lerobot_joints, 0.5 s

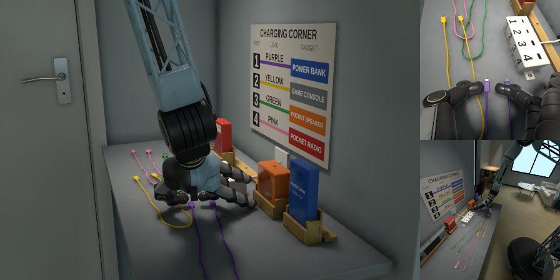R joints -21 65 -3 101 -94 -42 106, 631 376 17, -8 64 -76, 98 19 6, 21, tips 0 -24 158, 30 124 158, 0 20 160, -30 124 158. Torso joints 633. Camera 773 -483 393, -11 96 -27, 99 11 -2
{"j1.pos": -21.0, "j2.pos": 65.0, "j3.pos": -3.0, "j4.pos": 100.9, "j5.pos": -93.7, "j6.pos": -41.8, "j7.pos": 106.4, "grip.pos": 13, "thumb_x.pos": 0.0, "thumb_y.pos": -23.9, "thumb_z.pos": 157.9, "index_x.pos": 30.3, "index_y.pos": 123.6, "index_z.pos": 158.0, "middle_x.pos": 0.0, "middle_y.pos": 19.9, "middle_z.pos": 159.8, "ring_x.pos": -30.3, "ring_y.pos": 123.6, "ring_z.pos": 158.0, "t1.pos": 632.9}

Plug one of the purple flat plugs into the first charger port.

{"j1.pos": -20.4, "j2.pos": 65.0, "j3.pos": -2.8, "j4.pos": 101.7, "j5.pos": -92.2, "j6.pos": -41.3, "j7.pos": 104.5, "grip.pos": 14, "thumb_x.pos": 0.0, "thumb_y.pos": -23.6, "thumb_z.pos": 158.1, "index_x.pos": 30.3, "index_y.pos": 124.8, "index_z.pos": 156.7, "middle_x.pos": 0.0, "middle_y.pos": 21.7, "middle_z.pos": 160.4, "ring_x.pos": -30.3, "ring_y.pos": 124.8, "ring_z.pos": 156.7, "t1.pos": 632.9}
